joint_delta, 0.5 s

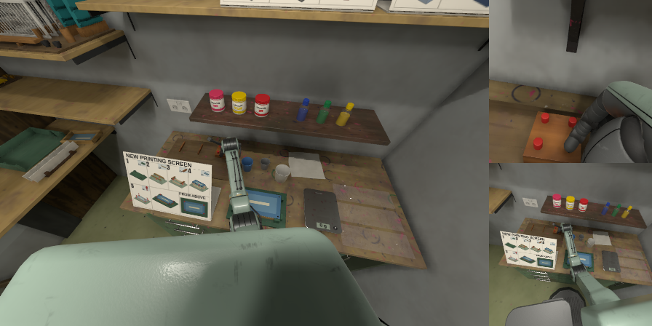R joints -97 33 75 -2 -66 43, -44 736 89, -41 15 -90, 45 89 -6, 11, tips 19 35 149, 21 77 150, 8 52 89, -13 49 80. Torso joints 737. Base. Head 86 52. Camera 35 76 811, 4 62 -78, 100 -7 0

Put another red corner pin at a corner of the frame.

R479578334482596563499t500499500i500500500m500500500r500500499 B500500500 E499500
